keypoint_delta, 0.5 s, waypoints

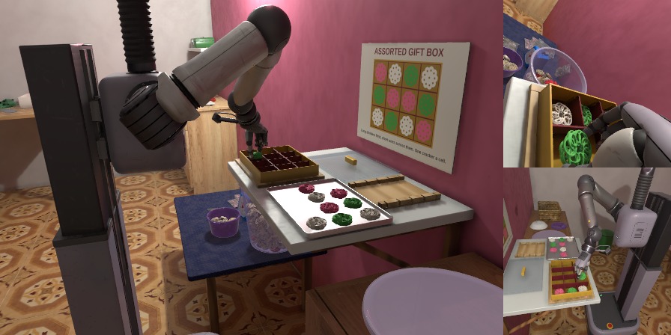R 0 329 1102, 0 100 0, 48 0 88, 24, tips 12 14 104, 12 65 105, 5 36 58, -8 35 51. Base. Camera 382, -1 32 95, 100 4 0

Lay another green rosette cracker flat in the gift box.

R500518501503501503499501495m500500501r500500500 B500500500
